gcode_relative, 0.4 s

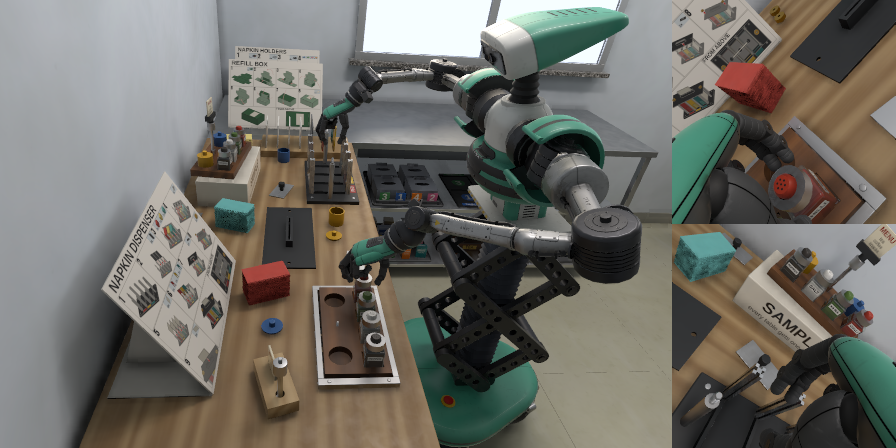R 478 -318 201, 0 0 -100, 100 -1 0, 30, tips 15 24 124, 24 69 126, 6 69 125, -10 40 66, -22 39 59. L 435 236 82, 0 -4 -100, -96 28 -1, 48, tips 15 -15 124, 23 -78 125, 6 -79 125, -10 -40 66, -22 -39 60. Base. Camera 611 1064 751, -10 -84 -53, -99 8 7

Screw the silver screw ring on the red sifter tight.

T1 G91 G1 X0.0 Y0.0 Z0.0 A0.0 B0.0 C0.0 S30.3
T2 G91 G1 X0.6 Y0.1 Z0.3 A0.0 B0.3 C42.0 S48.3
